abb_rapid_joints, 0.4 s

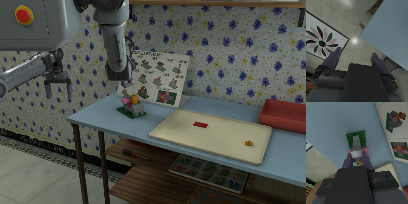R joints 28 -3 -6 71 2 -99 -39, 583 -185 156, 0 0 -100, 69 -72 0, 30. L joints 5 -1 -17 97 0 -103 16, 446 126 131, 0 0 -100, 0 -100 0, 94. Torso joints 560. Base. Camera -807 -444 626, 92 8 -38, 8 -100 -1
T_ROB_R: MoveAbsJ [27.6,-2.9,-6.1,71.4,1.8,-99.3,-38.6], vmax, fine, tool0;
T_ROB_R: g_MoveTo 30.4;
T_ROB_L: MoveAbsJ [5.5,-1.5,-16.7,97.3,0.5,-102.9,16.3], vmax, fine, tool0;
T_ROB_L: g_MoveTo 94.0;
Set_torso [560.5];
Set_base [0.0,0.0,0.0];

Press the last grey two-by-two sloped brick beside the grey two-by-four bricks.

T_ROB_R: MoveAbsJ [27.3,-3.0,-5.9,65.7,1.5,-93.0,-38.5], vmax, fine, tool0;
T_ROB_R: g_MoveTo 0.0;
Set_base [0.0,-0.1,0.0];
